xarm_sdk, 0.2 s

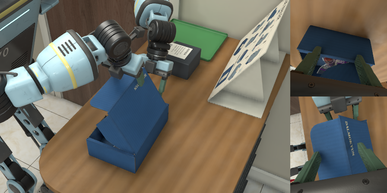R 535 25 220, -6 42 -91, 100 0 -6, 75. L 554 121 85, 0 -48 -88, 100 1 0, 70. Base. Camera 954 -709 923, -33 66 -68, 90 44 0
right.set_servo_cartesian([534.9, 24.6, 219.8, -176.2, -24.5, 88.6])
right.set_gripper_position(578)
left.set_servo_cartesian([553.6, 121.1, 85.0, -179.9, 28.5, 90.6])
left.set_gripper_position(539)
base.move(0.0, 0.0, 0.0)

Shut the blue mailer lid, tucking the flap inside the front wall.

right.set_servo_cartesian([537.0, 24.1, 219.5, -176.3, -24.5, 88.6])
left.set_servo_cartesian([553.2, 119.6, 69.3, -179.7, 27.2, 90.8])
left.set_gripper_position(542)
base.move(0.0, -0.2, 0.0)
